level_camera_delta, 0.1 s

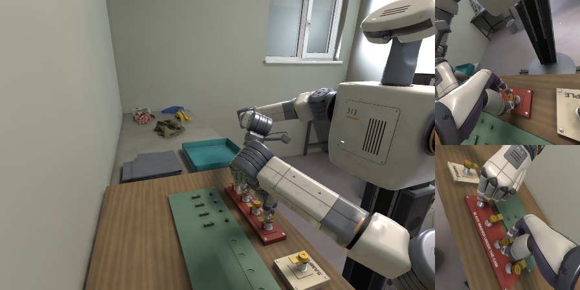R 97 393 643, 0 100 0, -55 0 -83, 6, tips 15 31 124, 15 61 125, 6 45 63, -10 43 56, -22 42 51. L 145 393 511, 0 100 0, -55 0 -84, 6, tips 16 -31 124, 16 -60 126, 6 -45 63, -10 -42 56, -22 -42 51. Base. Camera 457, 0 35 94, 100 0 0

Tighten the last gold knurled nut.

R500500500500499500494t501503499i501497500m500500500r500500500l500500500 L499500500500499500494t501498500i500503499m500501501r500500500l500500500
